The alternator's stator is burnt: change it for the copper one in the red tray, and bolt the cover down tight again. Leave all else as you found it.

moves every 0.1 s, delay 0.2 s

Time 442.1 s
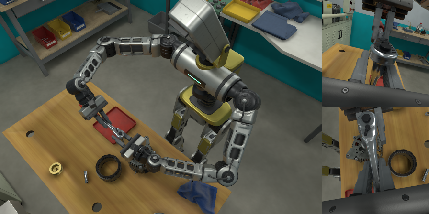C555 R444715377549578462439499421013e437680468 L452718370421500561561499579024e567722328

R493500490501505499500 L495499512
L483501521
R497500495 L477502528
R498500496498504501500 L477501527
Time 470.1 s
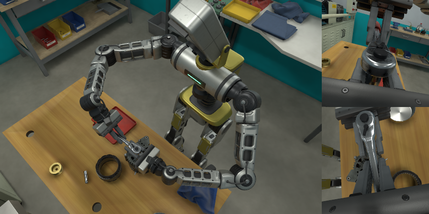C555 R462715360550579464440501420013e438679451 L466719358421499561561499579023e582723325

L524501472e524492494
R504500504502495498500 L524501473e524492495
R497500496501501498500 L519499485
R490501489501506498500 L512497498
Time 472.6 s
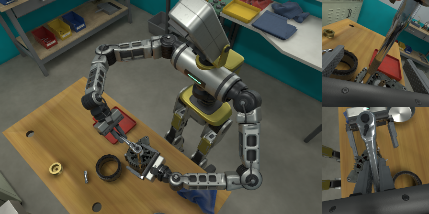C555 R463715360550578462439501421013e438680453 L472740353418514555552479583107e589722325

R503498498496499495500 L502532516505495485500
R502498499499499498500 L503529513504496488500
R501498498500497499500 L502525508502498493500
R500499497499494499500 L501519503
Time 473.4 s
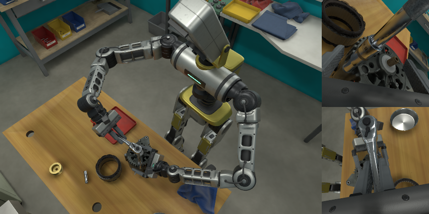C555 R463715359558572462445500416013e438683451 L472763361420534549532457584107e584721324

R501499499499499498500
hold
hold
L500502500500500500460
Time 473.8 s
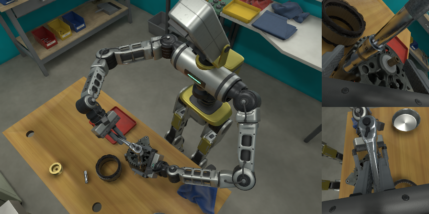C555 R462715359559572464448500415013e438683449 L472763361420534549532457584107e584721324

L500504499500500500460
L501505503501501500460
L502508503502500499460
L502509502503500498460
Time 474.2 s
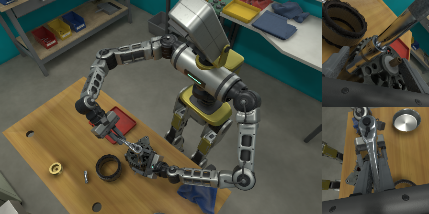C555 R462715358559572464448501415013e438683449 L472763360419534548533459585089e584721324

L502509502503501497460
hold
hold
hold
hold
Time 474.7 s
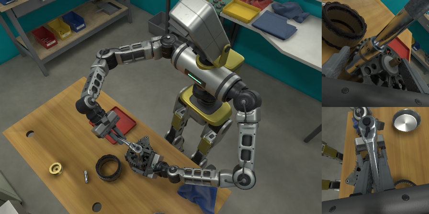C555 R462715359559572464448500415013e438683449 L472763360418533547533460585088e585722325

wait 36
R502500504500508499500
R505501508500516499500
R506501510500518499500
R507501508500518499500
R507501507501519499500
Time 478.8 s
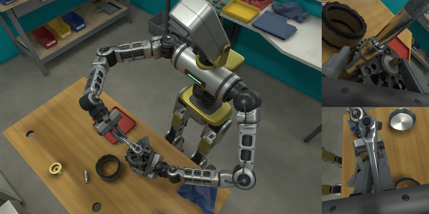C555 R464715360554572457438500422013e437683455 L472763360418533547533460585088e585722325

R508501507501518499500
R505500504501512499500
R502500501501506499500
L502509502503499496500
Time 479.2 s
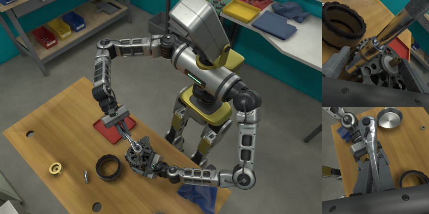C555 R467715364542572445421499439013e437681466 L472763360419533548534460585088e585723325

hold
hold
hold
hold
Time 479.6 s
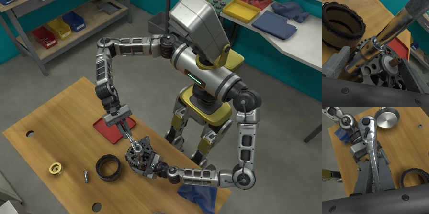C555 R467715364540572444419499442013e437681467 L472763360419532549535460585088e585723325

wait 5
R503500501501509499500
R507500503500515499500e500489511
R505500503500512499500e500491509
hold
R501500499
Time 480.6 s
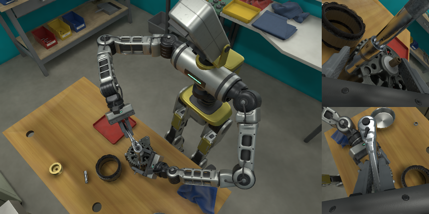C555 R469715365534572439413499450013e437679469 L472763360419532549536460585088e585724326

hold
hold
hold
hold
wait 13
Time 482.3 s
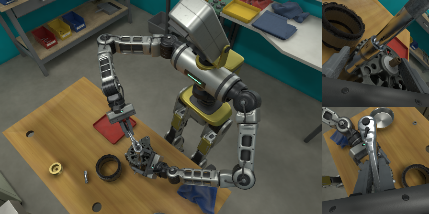C555 R469715366533572439413499451013e437678470 L472763360419532549536460584088e585724325

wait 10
R502500500501510498500 L502509501503497495500
R505500501500515498500 L502509501503496495500
R503500500500513499500
hold
R499500498
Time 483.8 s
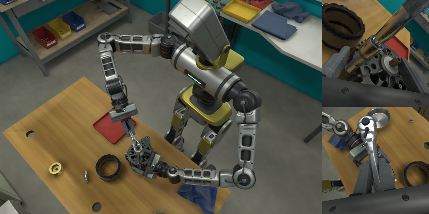C555 R471715366528572437409499459013e437677471 L472763360418531549536461585088e585724326

hold
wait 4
R502500499500511499500 L502510500504495494500
R504500500500516499500 L503510500504494494500
R502500500499514499500
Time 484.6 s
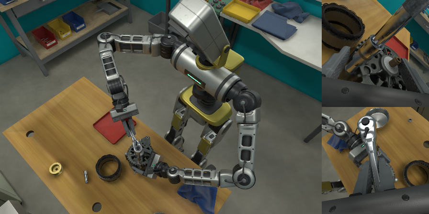C555 R471715366527572436408500461013e437677471 L472763361419531549536461585088e585724326

hold
R499500498
hold
hold
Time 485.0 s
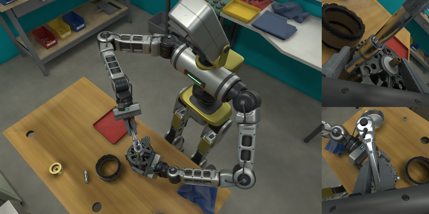C555 R472715367521572434405500470014e437676471 L472763361418531548536461585088e585725326

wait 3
R501500499500511500500 L503510500504493493500
R502500499500515500500
R501500499500513500500
hold
hold
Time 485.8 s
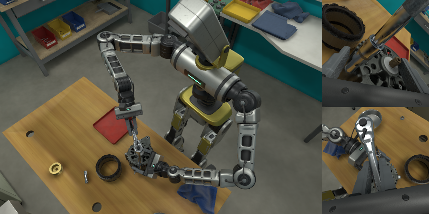C555 R473715367518572433403501475015e437675471 L472763361418531548535461585088e586725326

hold
hold
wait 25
R500500499499510500500 L503510500504493494500
R501500499499514500500 L504510500504492494500
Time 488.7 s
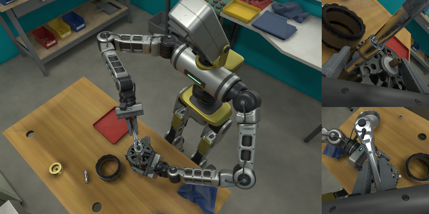C555 R473715367516572433402501479015e437675470 L472763361418531548535461585088e586724326

R501500499
hold
hold
hold
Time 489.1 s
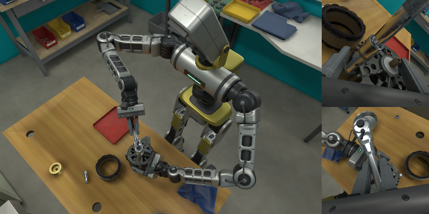C555 R474715367512572432401502485017e437675470 L472763361417531547534461586088e586725326

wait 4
R496500497500499501500 L503510500504494493500
R492500496500492501500 L503510500504496493500
R491500496500488501500 L503510500504497493500
R490500496500486501500e500501499 L502510501504498494500
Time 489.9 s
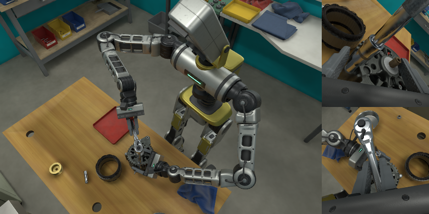C555 R474715367514572432402502481016e437675470 L472763361417531547534461586088e586725326

R489500495500486500500e499502497 L502510501504499494500
R490501495499485500500e499502494 L502510501504500494500
R490501494499484500500e499504491
R490500492500483500500e499507486
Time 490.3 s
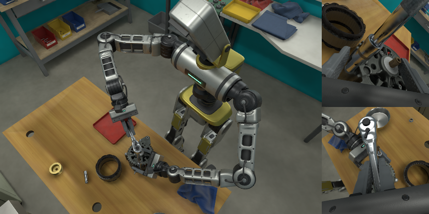C555 R470715366531572438410501457013e437676470 L472763361418532548535461585088e585724326

R490500491500482500500
R491500492499482500500
R495500494499489500500
hold
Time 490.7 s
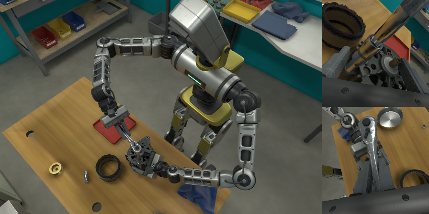C555 R466715363546572448424501435013e437679465 L472763361419533548535461585088e585723324

hold
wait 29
R499499500
R498498500
R498495500500500499500
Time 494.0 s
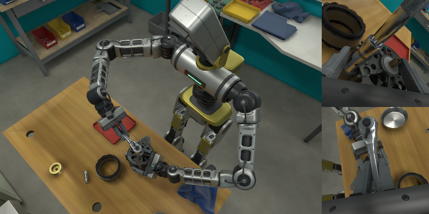C555 R465715362549572451429501430013e437680461 L472763361419533548535461585088e585723325

R498493499
R499495499
R499497499
hold
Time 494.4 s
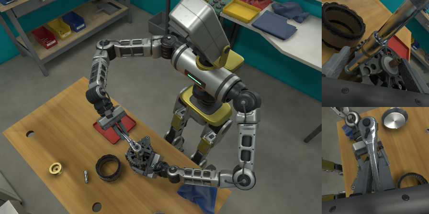C555 R465713362549572451429501430013e437679461 L472763361419533548535461585088e585723324

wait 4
R498500499
hold
hold
hold
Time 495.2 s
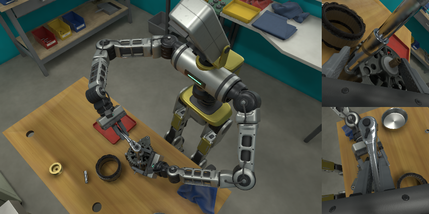C555 R465713362549572451429501430013e437679461 L472763361419533548535461585088e585723324

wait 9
R497494501499499500500
R494489502499497500500
R486491505500492500500
R478497508500488499500
R473499511500485499500
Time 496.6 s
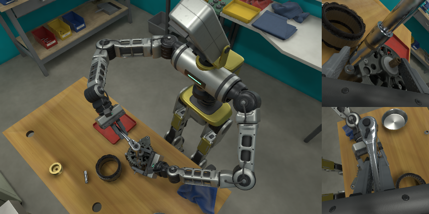C555 R463711363550572452430500428013e437679461 L472763361419533548535461585088e585723324

R470499513500484500500
R469500512500484500500
R470501512499484500500
R476500510499486500500
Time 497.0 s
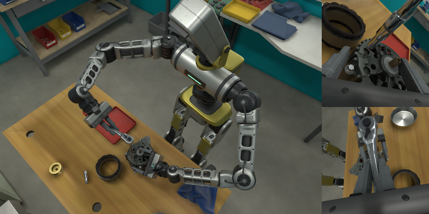C555 R453710368560572464447501415013e437680457 L472763361419533548535461585088e585723324

R482501508500490500500
R489505504500495501500
R495509501
hold
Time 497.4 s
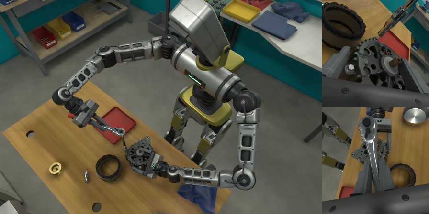C555 R442710372566571477466501406013e438679449 L472763361419533548535461585088e585723324

R499502500501500499500
hold
hold
hold
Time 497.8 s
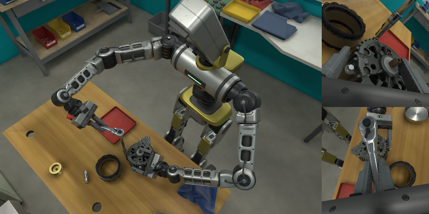C555 R441713373566572478467501405013e438680448 L472763361419533548535461585088e585723324

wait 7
R499500499
R498501499
R498502499
R499502500
R499502500
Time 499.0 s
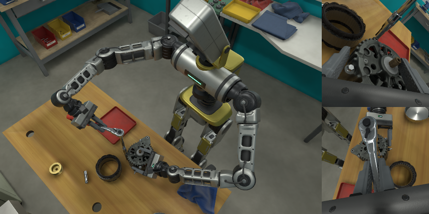C555 R441713373566572478467501405013e439680448 L472763361419533548535461585088e585723324

R498502500
hold
hold
hold
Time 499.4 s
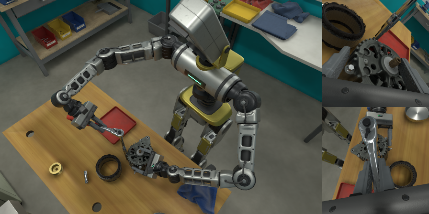C555 R441714373566571478467501405013e439681448 L472763361419533548535461585088e585723324

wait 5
R500501500
R501501501
R501501502
R501501501
R500501499
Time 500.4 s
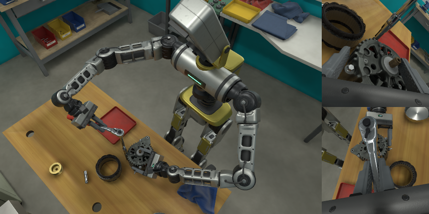C555 R441714373566572477467500406013e438681449 L472763361419533548535461585088e585723324

R498501498
R498501498
hold
hold
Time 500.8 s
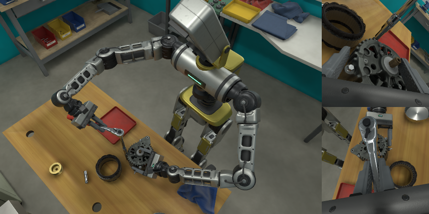C555 R441714373566571478467501406013e438681449 L472763361419533548535461585088e585723324

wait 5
R500500499
R501500500
R502500500
R502500501
R501501500
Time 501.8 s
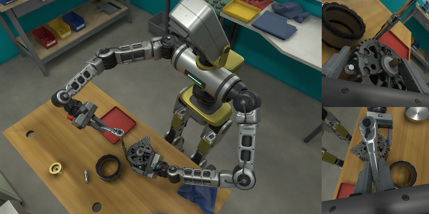C555 R441714373566572478467501406013e438681448 L472763361419533548535461585088e585723324

R499501499
R498501499
R498501498
hold
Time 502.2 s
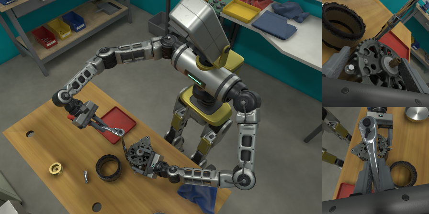C555 R442714373566572478467501406013e438681449 L472763361419533548535461585088e585723324

hold
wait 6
R498501499
R498502500500501500500
R500502503500508500500
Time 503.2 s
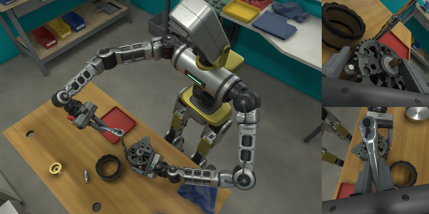C555 R441714373566572478467501405013e438681448 L472763361419533548535461585088e585723324

R503502507500515501500
R505502510500518501500
R505502509501517500500e498499538
R503501505501510500500e499497520
